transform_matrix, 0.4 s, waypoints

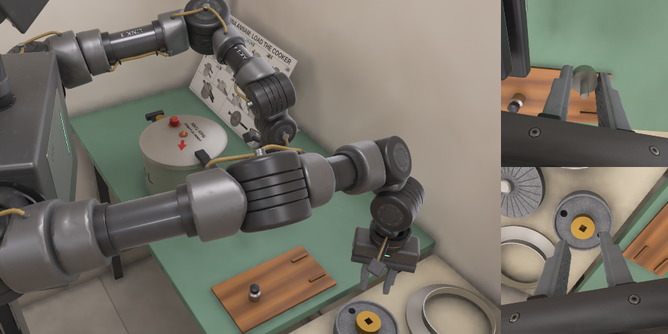R 680 -220 198, 0 0 -100, -91 41 0, 32. L 558 105 147, 1 0 -100, 97 24 1, 25. Base. Camera 291 -803 988, 18 76 -62, 98 -20 3
right matrix: -0.414 -0.910 0.001 0.680 -0.910 0.414 -0.001 -0.220 0.000 -0.001 -1.000 0.198; gripper: 0.032
left matrix: -0.237 0.972 0.008 0.558 0.972 0.237 0.001 0.105 -0.001 0.008 -1.000 0.147; gripper: 0.025
base: 0.000 0.000 0.000

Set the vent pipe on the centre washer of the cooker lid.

right matrix: -0.414 -0.910 0.001 0.680 -0.910 0.414 -0.001 -0.220 0.001 -0.001 -1.000 0.198
left matrix: -0.648 0.762 -0.003 0.499 0.762 0.648 0.006 0.221 0.006 0.001 -1.000 0.203; gripper: 0.020
